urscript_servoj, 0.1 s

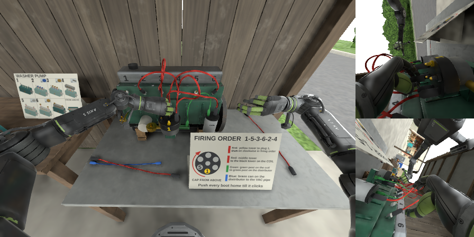R joints 53 56 -34 68 -31 88 24, 534 -286 384, 65 75 -14, -74 66 14, 68, tips 15 5 125, 24 88 125, 6 89 125, -10 40 66, -21 39 60. L joints 76 42 -76 89 -51 38 64, 577 43 320, 68 -49 -54, 50 85 -14, 12, tips 13 -32 124, 24 -59 126, 6 -60 125, -10 -43 56, -22 -42 51. Torso joints 401. Base. Head 0 41. Camera 107 -1 677, 75 0 -66, 0 -100 0
servoj([0.9166, 0.9733, -0.5874, 1.1825, -0.5323, 1.5310, 0.4267]) # right
rq_move(73) # right
set_thumb([0.015, 0.005, 0.125]) # right
set_index([0.024, 0.088, 0.125]) # right
set_middle([0.006, 0.089, 0.125]) # right
set_ring([-0.010, 0.040, 0.066]) # right
set_little([-0.021, 0.039, 0.060]) # right
servoj([1.3351, 0.7400, -1.3307, 1.5533, -0.8879, 0.6683, 1.1229]) # left
rq_move(223) # left
set_thumb([0.013, -0.032, 0.124]) # left
set_index([0.024, -0.059, 0.126]) # left
set_middle([0.006, -0.060, 0.125]) # left
set_ring([-0.010, -0.043, 0.056]) # left
set_little([-0.022, -0.042, 0.051]) # left
set_torso([0.401])
set_base([0.000, 0.000, 0.0000])
set_head([-0.0002, 0.7204])

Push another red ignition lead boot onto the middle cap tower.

set_thumb([0.014, 0.005, 0.124]) # right
set_index([0.024, 0.089, 0.125]) # right
servoj([1.3422, 0.7504, -1.3383, 1.5665, -0.8915, 0.6615, 1.1443]) # left
rq_move(255) # left
set_thumb([0.018, -0.063, 0.111]) # left
set_index([0.021, -0.042, 0.119]) # left
set_middle([0.005, -0.046, 0.118]) # left
